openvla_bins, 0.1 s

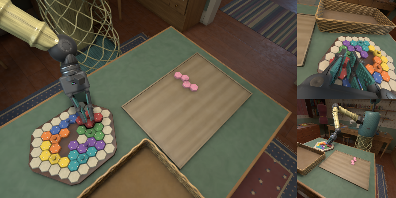R -211 56 655, 27 94 21, -92 32 -23, 13. Camera 676, 7 -52 -85

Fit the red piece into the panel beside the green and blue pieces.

128 128 127 130 126 127 7
